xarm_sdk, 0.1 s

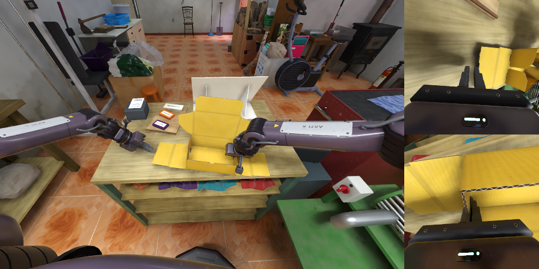R 568 -78 32, 44 8 -90, -4 100 7, 2. L 530 337 43, 25 -49 -83, 4 -85 52, 10. Base. Head 9 46. Camera 129 14 605, 69 10 -72, 15 -99 0
right.set_servo_cartesian([567.9, -77.8, 32.3, 175.5, 26.0, -179.4])
right.set_gripper_position(17)
left.set_servo_cartesian([529.7, 337.2, 43.5, 148.0, -11.1, 9.6])
left.set_gripper_position(77)
base.move(0.0, 0.0, 0.0)
head.move(8.6, 45.8)

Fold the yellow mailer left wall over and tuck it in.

right.set_servo_cartesian([568.9, -78.3, 14.5, 173.7, 26.7, -180.2])
right.set_gripper_position(0)
left.set_servo_cartesian([531.4, 341.2, 20.4, 147.6, -10.2, 9.6])
left.set_gripper_position(54)
base.move(0.2, -0.1, 0.0)
